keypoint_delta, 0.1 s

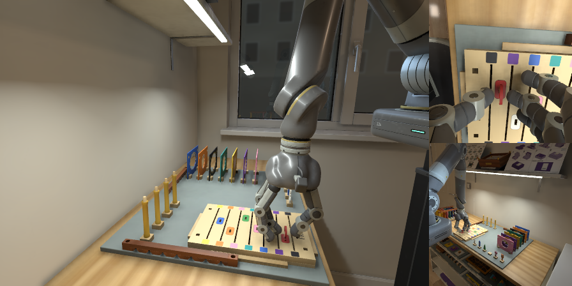R 165 297 484, -3 100 1, -98 -3 20, 17, tips 0 -21 176, 30 37 178, 0 19 178, -30 37 178. Base. Camera 361, 0 21 98, 100 -1 0

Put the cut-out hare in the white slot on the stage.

R500481500495500501504500499t500500500i500500500m500500500r500500500 B500500500
